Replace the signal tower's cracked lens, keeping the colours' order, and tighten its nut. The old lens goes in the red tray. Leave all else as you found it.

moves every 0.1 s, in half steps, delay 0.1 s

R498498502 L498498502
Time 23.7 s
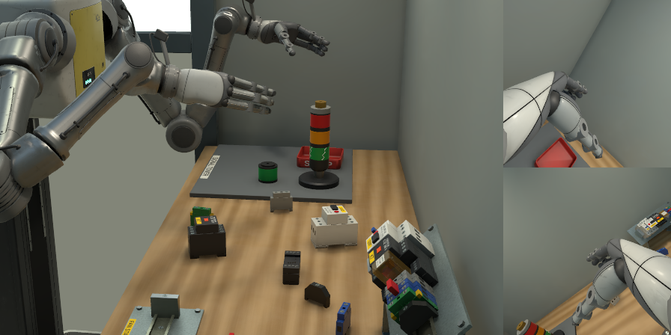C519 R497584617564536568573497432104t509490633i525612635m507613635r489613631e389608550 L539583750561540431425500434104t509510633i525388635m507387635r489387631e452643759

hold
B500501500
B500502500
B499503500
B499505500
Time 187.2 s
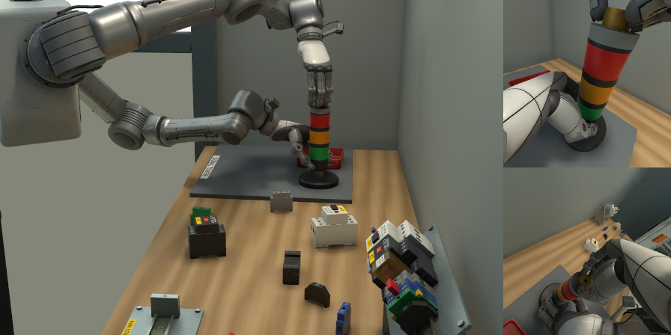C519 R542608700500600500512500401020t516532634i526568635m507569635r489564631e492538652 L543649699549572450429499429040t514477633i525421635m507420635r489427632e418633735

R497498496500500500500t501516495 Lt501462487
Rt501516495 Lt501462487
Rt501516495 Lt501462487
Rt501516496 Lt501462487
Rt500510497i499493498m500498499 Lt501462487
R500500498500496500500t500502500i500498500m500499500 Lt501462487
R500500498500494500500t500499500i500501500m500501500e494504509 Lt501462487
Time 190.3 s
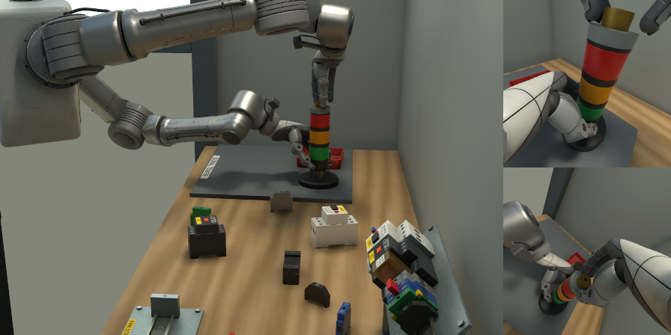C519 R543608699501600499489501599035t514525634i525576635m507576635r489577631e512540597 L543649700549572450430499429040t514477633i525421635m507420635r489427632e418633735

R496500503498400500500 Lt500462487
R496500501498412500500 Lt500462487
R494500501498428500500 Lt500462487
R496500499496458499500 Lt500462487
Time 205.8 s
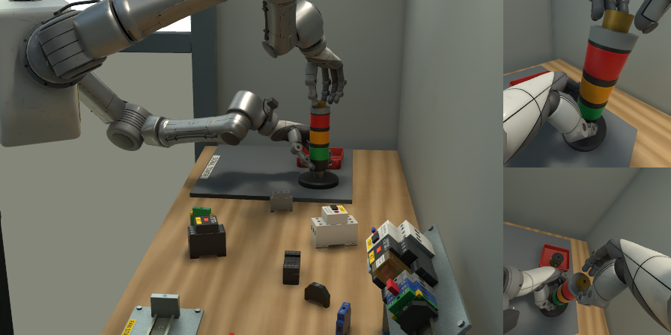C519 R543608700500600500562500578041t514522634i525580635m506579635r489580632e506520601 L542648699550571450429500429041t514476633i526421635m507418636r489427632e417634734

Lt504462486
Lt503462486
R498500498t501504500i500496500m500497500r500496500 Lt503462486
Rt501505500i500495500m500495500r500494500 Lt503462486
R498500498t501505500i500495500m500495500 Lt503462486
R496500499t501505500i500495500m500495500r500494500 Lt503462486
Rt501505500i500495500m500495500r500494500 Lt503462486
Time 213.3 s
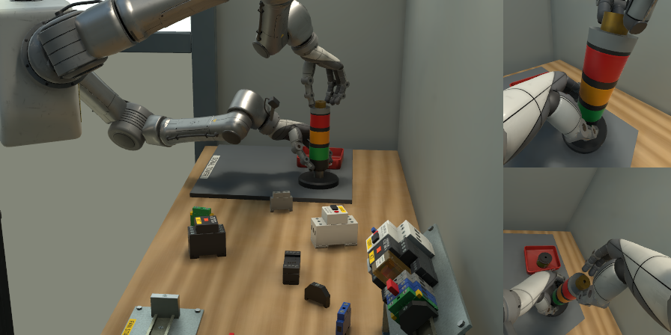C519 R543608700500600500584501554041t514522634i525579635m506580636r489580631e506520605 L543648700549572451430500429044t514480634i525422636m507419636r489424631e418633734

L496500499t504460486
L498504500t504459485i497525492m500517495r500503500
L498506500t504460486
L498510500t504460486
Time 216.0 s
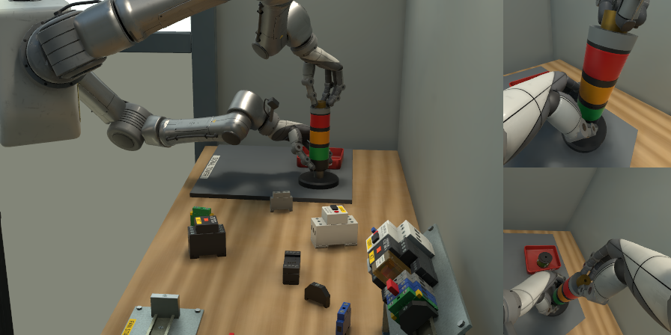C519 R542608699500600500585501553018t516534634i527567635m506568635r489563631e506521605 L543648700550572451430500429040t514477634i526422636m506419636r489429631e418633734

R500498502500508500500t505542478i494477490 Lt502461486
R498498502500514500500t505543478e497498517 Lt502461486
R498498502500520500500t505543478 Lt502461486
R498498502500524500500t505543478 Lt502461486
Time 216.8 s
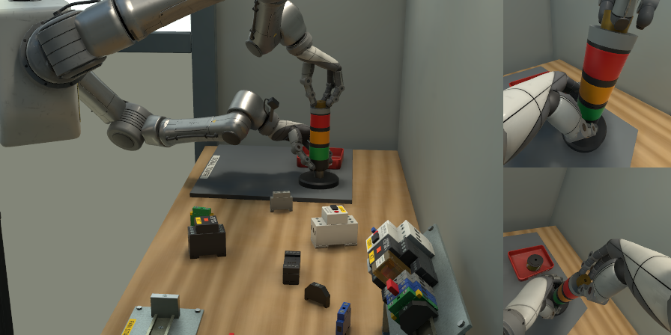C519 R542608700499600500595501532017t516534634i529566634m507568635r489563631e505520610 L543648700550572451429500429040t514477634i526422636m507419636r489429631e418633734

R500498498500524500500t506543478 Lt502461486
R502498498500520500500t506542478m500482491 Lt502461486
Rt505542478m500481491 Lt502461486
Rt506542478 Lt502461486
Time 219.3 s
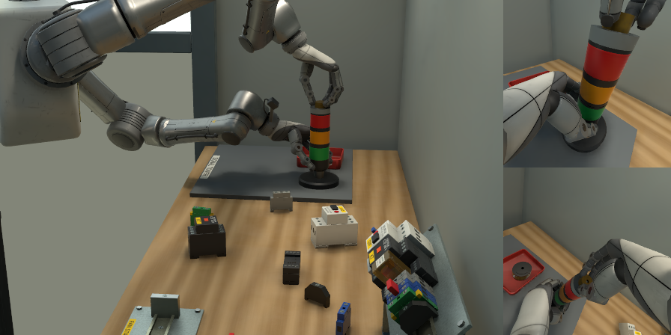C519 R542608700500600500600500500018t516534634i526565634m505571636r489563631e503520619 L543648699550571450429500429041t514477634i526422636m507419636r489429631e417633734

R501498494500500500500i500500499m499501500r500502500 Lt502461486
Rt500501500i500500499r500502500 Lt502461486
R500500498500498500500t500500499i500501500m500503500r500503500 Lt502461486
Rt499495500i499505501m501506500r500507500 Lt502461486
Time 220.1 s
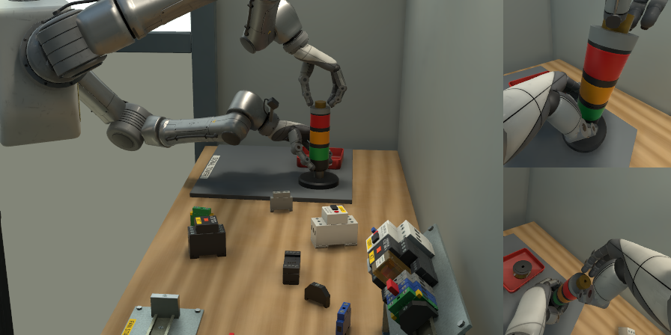C519 R543608699500600500600500505036t514525634i526576635m505577636r489576631e503520617 L543648699550571451429500429041t514477634i526422636m507419636r489429631e417633734

R500498500500494500500m501499500 Lt502461486
L498510502t502461486
R498500500 Lt502461486
Lt502461486
Lt502461486
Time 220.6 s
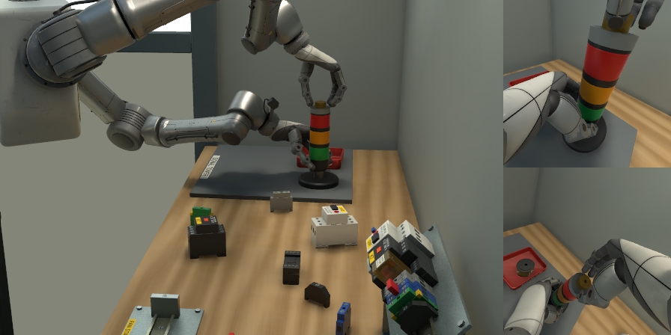C519 R543608700500600500599500511035t514525634i525576635m506576635r489577631e504520615 L543648699550571451429500429041t514477634i526422636m507419636r489429631e418633734

Lt502461486
Lt502460486
Lt502460486
Lt502460486
Lt502460486
Lt502460486
Rt500502500i500498500m500497500r500497500 Lt502460486
Rt501504501i500496501m500495500r500495500 Lt502460486
R498500498m500495500r500495500 Lt502460486
Rt501504500i500495500m500495500r500495500 Lt502460486
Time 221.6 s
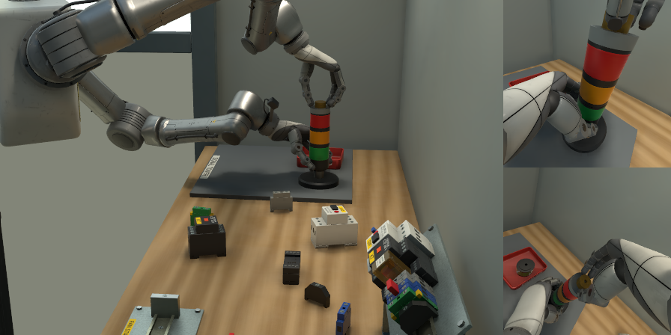C519 R543608700500600500599500511029t515527634i525573636m506572635r489573631e504520615 L543648699550571451430500429041t514478634i526422635m507419636r489429631e418633734

R500500498500502500500t501505500i500493500m500495500r500495500 Lt502460486
Rt501505500i500493500m500495500r500495500 Lt502460486
R498498500t500504499i500496499m500498499r500495500 Lt502460486
Rt502522492i498487495m500494497r500495500 Lt502460486
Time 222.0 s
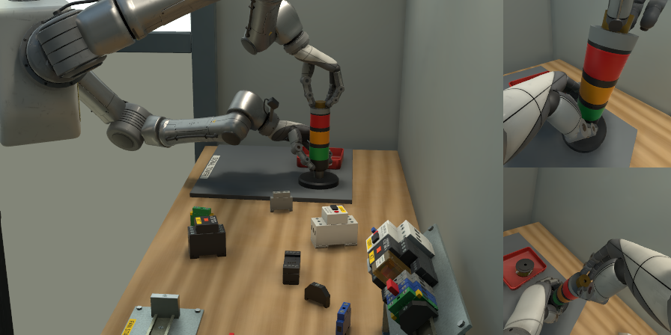C519 R543608699500600500599500510022t515530635i525569637m507568636r489567631e504520615 L543648699550571451430500429041t514478634i526422635m507420636r489429631e418633734

Rt505538483i497478491m499489495 Lt502460486
Rt506545477i496473488m499486494 Lt502460486
Rt505543478 Lt502460486
Rt506544477i497471487m500484493r500498500 Lt502460486
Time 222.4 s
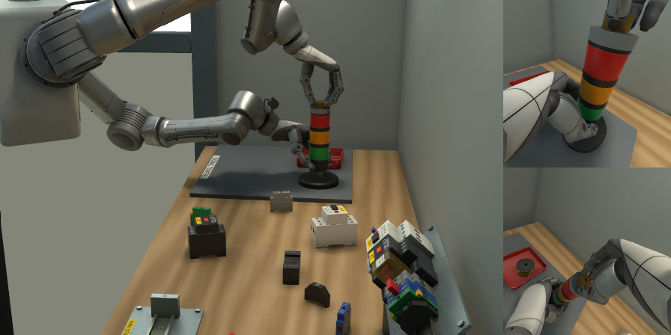C519 R542608699500600500599500510018t516534634i524568636m506568635r489563631e504520615 L543648699550571451430500429041t514478634i526422635m507419636r489429631e418633734

R500498498500502500500t505544477 Lt502460486m500516496
Rt505544477r500499500 Lt502461486
R500498500t505543477 Lt502461486
Rt505543477 Lt502461486
R500498500500504500500t505543477 Lt502461486
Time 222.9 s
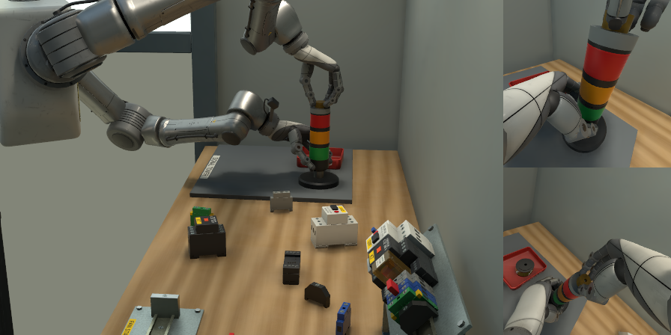C519 R542608699500600500600500510017t516534634i528567636m506568635r489561631e504520615 L543648699550571451430500429041t514478634i526422635m508419636r489429631e418633734

R500498500500510500500t505543477 Lt502461486
R500498500500516500500t505543477 Lt502461486
R500498500500522500500t505543477 Lt502461486
R500498500500526500500t505543477e492500530 Lt502461486
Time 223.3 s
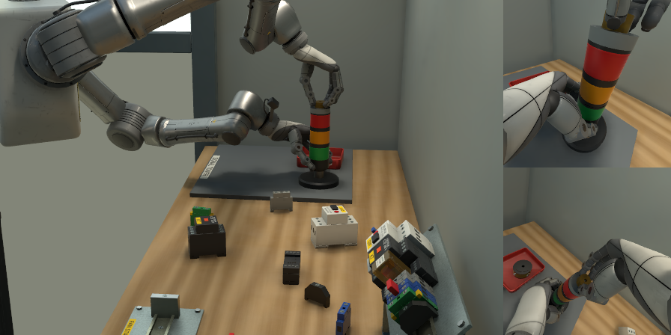C519 R542608699500600500600500503017t516534633i528567635m506568635r489561631e503520617 L543648699550571451430500429041t514477634i526422636m508419636r489429631e418633734

R500498500500526500500t505543477 Lt502461486
R500498500500526500500t505544477 Lt502461486
R500498500500522500500t505543477 Lt502461486
R500498500500518500500t506543477 Lt502461486m499517495
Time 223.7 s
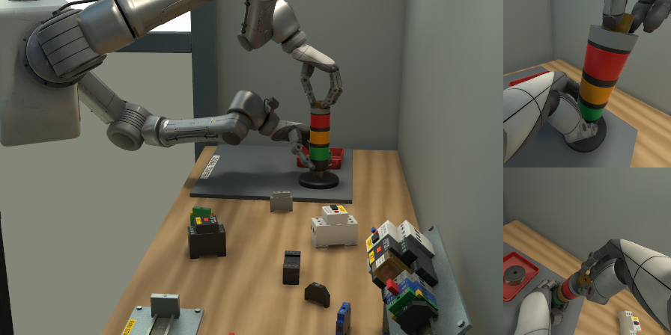C519 R542608699500600500599500484016t516534633i529566635m506567635r489561631e502520622 L543648700550571451430500429041t514477634i526422636m508419636r489429631e418633734

Rt506543477 Lt502461486
Rt506543477i492472487 Lt502461486
Rt506543478 Lt502461486
Rt506543478 Lt502461486
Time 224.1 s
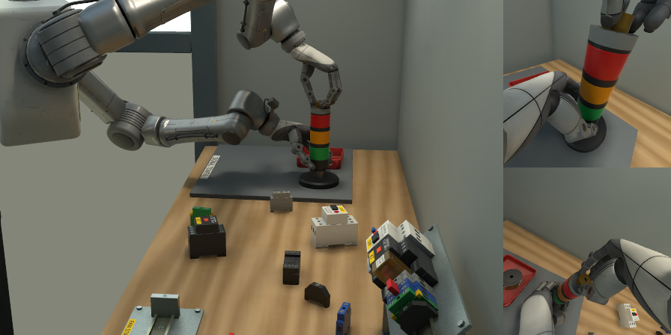C519 R542608700500600500597500478017t516534633i528567636m506567635r489561631e502520624 L543648700550571451429500429041t514477634i526422636m508419636r489429631e418633734

R500498498498506500500t506543477 Lt502461486
R500498498500512500500t506543477 Lt502461486
R500498498500518500500t506543477i495470486 Lt502461486
R500498498500524500500t506543477 Lt502461486
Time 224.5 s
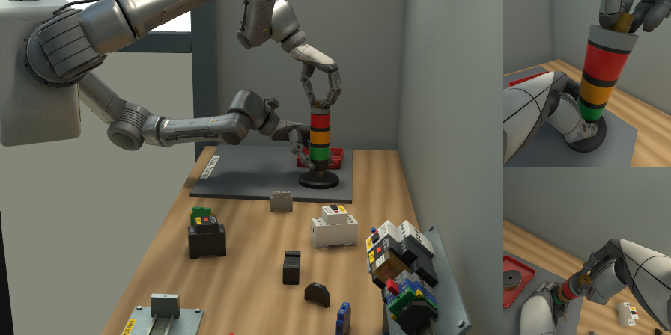C519 R542608700500600500597500476017t516534634i526568636m505567635r489561631e501521625 L543648700550571450429500429041t514477634i526422636m508419636r489429631e418633734

R500498498500526500500t506543478 Lt502461486
R500498498500524500500t506543478 Lt502461486
R500498498500518500500t506543478e492506524 Lt502461486
Rt506543478 Lt502461486
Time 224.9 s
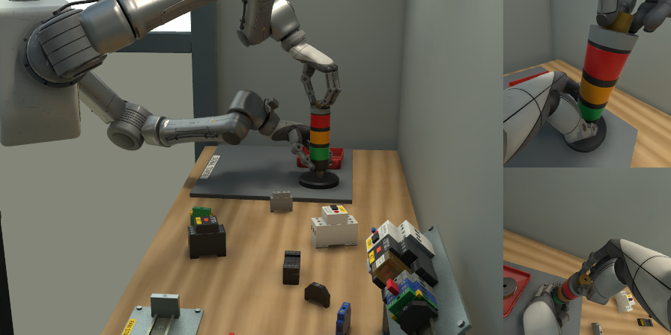C519 R542608700500600500591500459017t516534634i528567636m506567635r489561631e500522629 L543648700549571450429500429041t514477633i526422636m508419636r489429631e418633734

Rt506543478 Lt502461486
R501498496500504502500t506543478 Lt502461486
Rt506543478 Lt502461486
R500498498t506543478 Lt502461486
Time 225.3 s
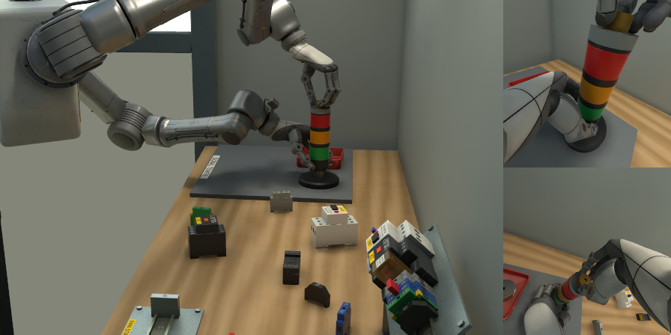C519 R542608700500600500590500457017t516534634i528567636m506568635r489561631e499521630 L543648700549571450429500430041t514477633i526422636m508419636r489429631e418633734

R500498498500506500500t506543478 Lt502461486
R500498498500512500500t506543477i493470485 Lt502461486
R500498498500520500500t506543477 Lt502461486
R499498496500524500500t506543477m501483492 Lt502461486
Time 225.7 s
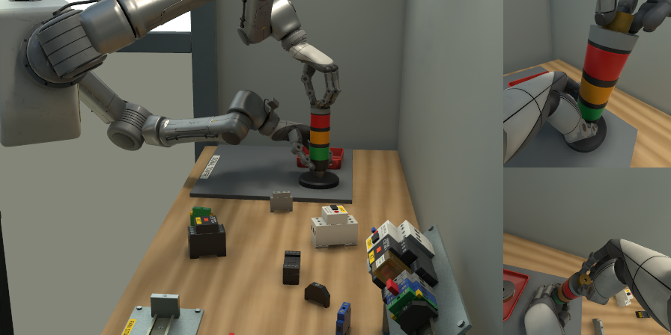C519 R542608700500600500589500454017t516534634i528567636m506568636r489561631e499522631 L543648700549571450429500430041t514477633i526422636m508419636r489429631e418633734

R499498496498526500500t506543478i494472487m501482492 Lt502461486
R499498494498524500500t506543478 Lt502461486
R497500494500516500500t506543478 Lt502461486
R497500494500508500500t506543478 Lt502461486
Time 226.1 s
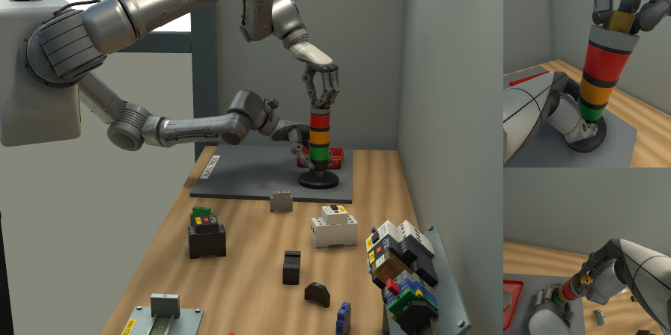C519 R543608700500600500579500439016t516534633i528564635m507569636r489561631e498524635 L543648700550571450429500429041t514478633i526422636m508419636r489429631e418634734

Rt506543478 Lt502461486
Rt506543478 Lt502461486
Rt506543477i493474486 Lt503461486
R500498498500500500500t506543477 Lt503461486
Rt506543478 Lt503461486
Rt506543478 Lt503461486
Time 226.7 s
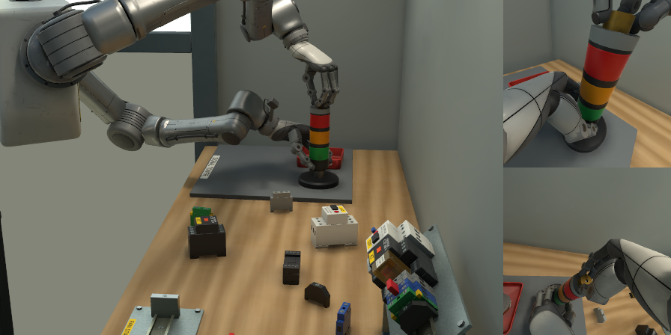C519 R543608700500600500578499437016t516534633i528564635m507570636r489561631e498524636 L543648700550571450429500429041t514477633i526422636m508419636r489429631e418634734

R497498494t506543478 Lt503461486
Rt504532487i494481491m499486494 L498508500t501471492i497519495m500512497
Rt501510497i498494498m500496498 L498506500t500491499i499506499m500504500
Rt500499500i501500500m501500500 L498504500t500501500i500499500m500499500
Ri501500500m501500500r500501500 L498500500r500499500
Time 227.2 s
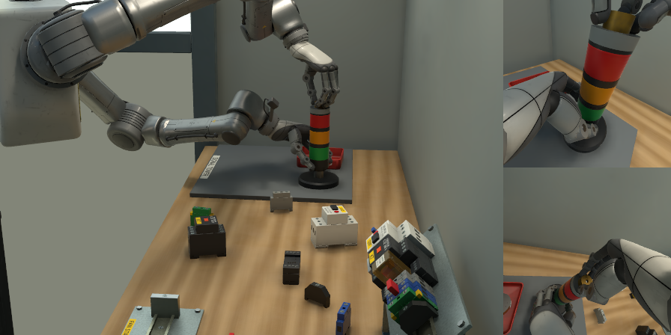C519 R543608700500600500578499438018t516533634i527565635m506571636r489561631e498524636 L543648700550571451429500429043t514479634i526422636m508419636r489429631e418634734

R498498492500504502500i500501500m500501500r500502500 L498498498i500499500m500499500r500498500
Rt500500499m500501500r500502500 L498496498t500499500m500499500r500498500
Rt500499499i500502499m500503500r500504500 Lt500502500i500497500m500497500r500496500
Rt499495500i500508500m500506500r500509500 Lt499506500i499493500m499494500r500491500
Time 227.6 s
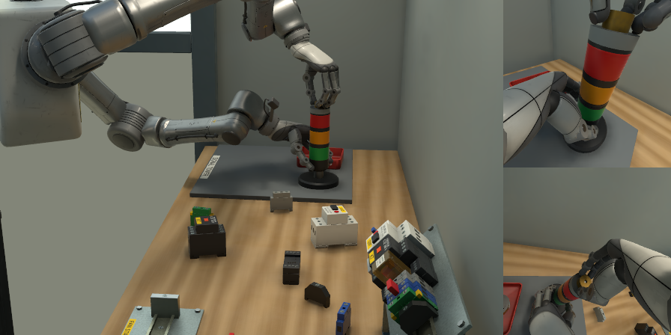C519 R543608700499600500577500436023t515530634i528567635m507572636r489563631e498524636 L543648700550572451430500429046t513481634i527420636m508417636r489427631e418634734

R498494498t499492500i498513499m500508499r500514500 Lt499509500i499491500m499492500r500485500
R496474499t498491500i497512500m500509499r500515500 Lt499509500i499490500m499491499r500484500
R493454497t499491500i498510500m500510499r500513500 L496494503t499507500i499492499m499492499r500487500
R478438494t499493500i499507501m499508500r500510500 L486480511m500496499
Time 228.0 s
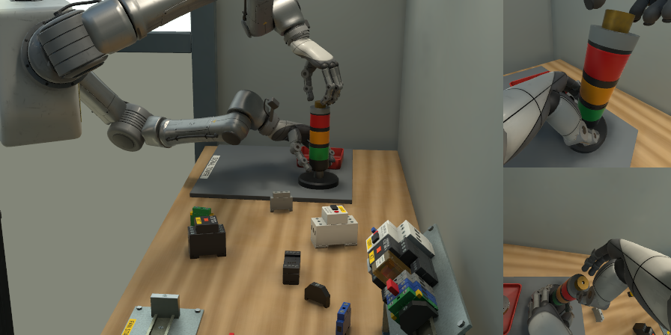C519 R543605699500600500577500436044t514521634i526580635m507582635r489579631e498523635 L543648700550572451430500429066t512490634i525409636m507407636r489409631e418634734

R459434486m499504500 L476466521i500498500m500499500
R432442476m500500501e485446474 L468456526
R415452472m500499500e481444473 L465450531
R415458470 L460442536
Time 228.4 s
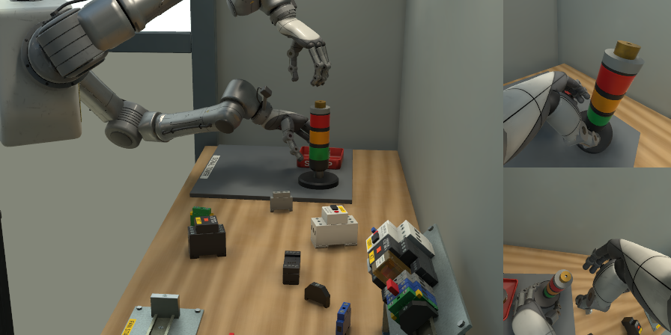C519 R532592696500600500577500436054t513516634i525586636m506587636r489587631e495512630 L537641705550572451430500429072t511493634i525405635m507405635r489405631e415633738

R423464472 L455434543e482478552
R441474481 L454432546e480474557
R463484487 L457438541
R482492493 L467452531
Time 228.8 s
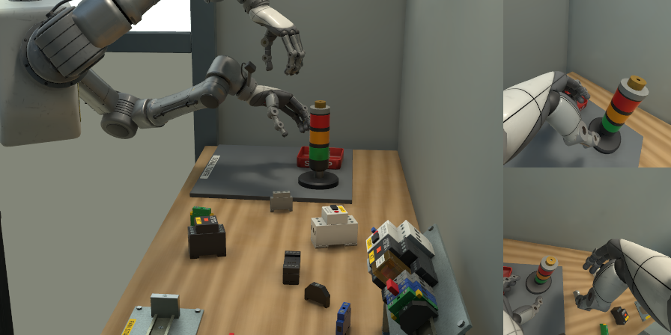C519 R517585691500600500577500436054t513515634i525586636m506586635r489587631e491502624 L528627714550571451430500428072t511493634i525405636m507405635r489405631e410630749

L479468518
L491484508
hold
R497498496
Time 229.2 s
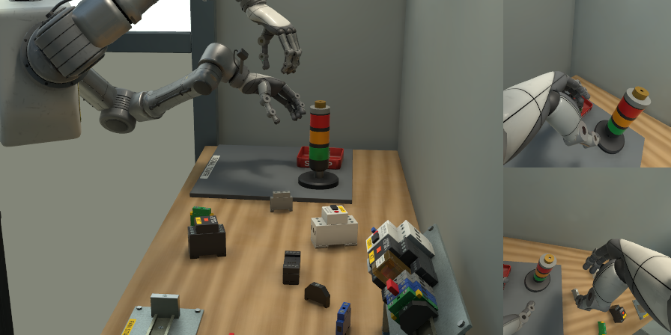C519 R516585690500600500577500436054t513515634i525586636m506586635r489587631e491501624 L524622718550572451430500429072t511493634i525405636m507405635r489405631e408627754

hold
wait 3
R497498496 L499498496
hold
hold
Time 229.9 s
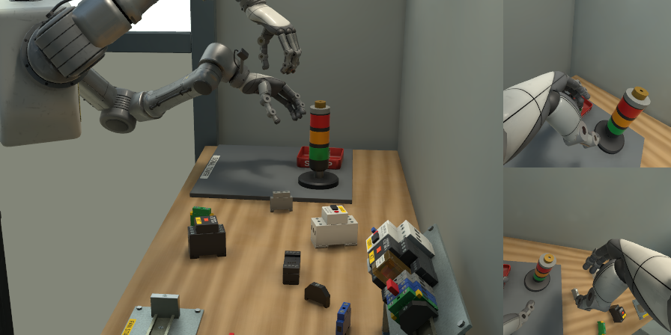C519 R516584690500600500577500436054t513515634i525586636m506586635r489587631e491501624 L524622718550572451430500429072t511493634i525405636m507405635r489405631e408627754

hold
hold
hold
hold
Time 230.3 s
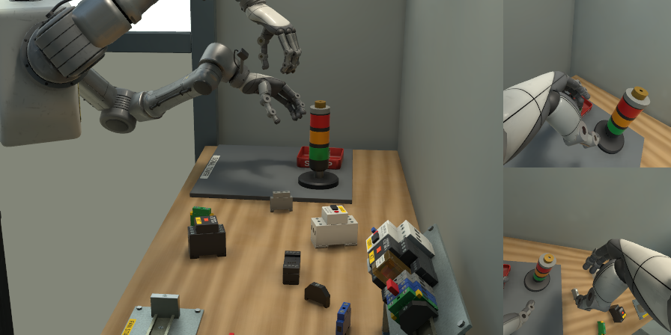C519 R516584690500600500577500436054t513515634i525586636m506586635r489587631e491501624 L524622718550572451430500429072t511493634i525405636m507405635r489405631e408627754

hold
hold
hold
hold
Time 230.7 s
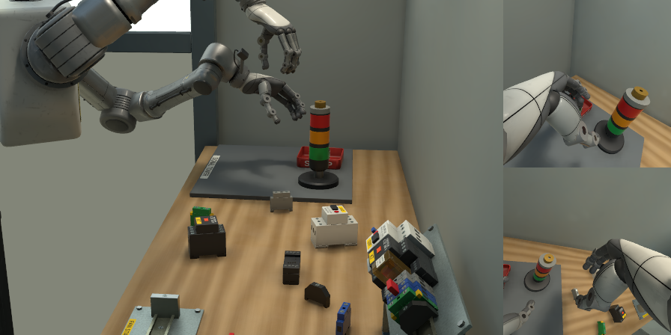C519 R516584690500600500577500436054t513515634i525586636m506586635r489587631e491501624 L524622718550572451430500429072t511493634i525405636m507405635r489405631e408627754

done
